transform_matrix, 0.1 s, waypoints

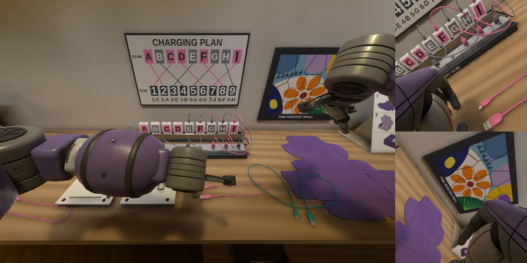R 530 -386 252, -8 -60 -80, 96 -26 10, 14, tips 15 26 125, 15 67 125, 6 44 74, -10 40 66. L 480 7 54, 0 0 -100, -100 -3 0, 12, tips 17 -28 107, 18 -66 108, 6 -43 74, -10 -40 66. Base. Head 0 33. Camera 200 0 441, 84 0 -54, 0 -100 0
right matrix: 0.272 0.959 -0.079 0.530 0.757 -0.264 -0.598 -0.386 -0.594 0.103 -0.798 0.252; gripper: 0.014; thumb: 0.015 0.026 0.125; index: 0.015 0.067 0.125; middle: 0.006 0.044 0.074; ring: -0.010 0.040 0.066
left matrix: 0.026 -1.000 0.003 0.480 -1.000 -0.026 0.002 0.007 -0.002 -0.003 -1.000 0.054; gripper: 0.012; thumb: 0.017 -0.028 0.107; index: 0.018 -0.066 0.108; middle: 0.006 -0.043 0.074; ring: -0.010 -0.040 0.066
base: 0.000 0.000 0.000
head: -0.001 0.571

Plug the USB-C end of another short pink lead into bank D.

right matrix: 0.268 0.960 -0.077 0.530 0.753 -0.259 -0.604 -0.386 -0.600 0.104 -0.793 0.252; thumb: 0.015 0.026 0.124; index: 0.015 0.068 0.125; ring: -0.010 0.041 0.067
left matrix: 0.020 -1.000 0.004 0.480 -1.000 -0.020 0.004 0.007 -0.004 -0.004 -1.000 0.050; thumb: 0.017 -0.028 0.106; index: 0.018 -0.067 0.108
head: -0.005 0.572
